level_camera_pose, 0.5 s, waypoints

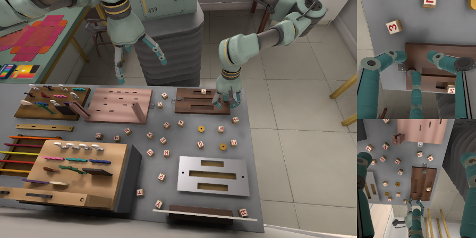R -153 361 411, 0 100 0, 50 0 87, 142, tips 0 -82 147, 71 41 147, -71 41 147. L 153 578 391, 5 99 -10, -89 0 -45, 38, tips 0 27 147, 23 -13 146, -23 -13 147. Base. Camera 640, -6 87 49, 100 7 0
R462590353500600500550500587142t500500500i500500500m500500500 L538644348505599490411500455038t500500500i500500500m500500500 B500500500

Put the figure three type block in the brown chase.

L547645337507596473485474405038m499499500
